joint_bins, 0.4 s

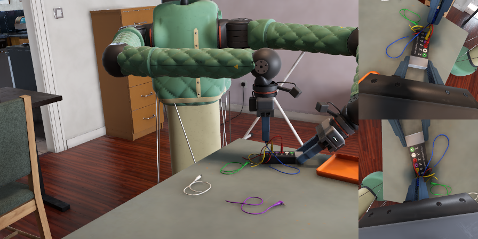R joints 90 -2 -90 67 89 -90 -13, 831 272 74, 0 0 -100, 99 -13 0, 6. L joints 87 56 -100 78 143 -70 89, 856 369 20, -9 -76 -64, -99 12 0, 44. Torso joints 547. Camera 1970 143 479, -95 -10 -29, -8 99 -7

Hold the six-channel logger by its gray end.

126 128 127 129 125 130 128 0 128 128 128 128 128 128 128 80 128
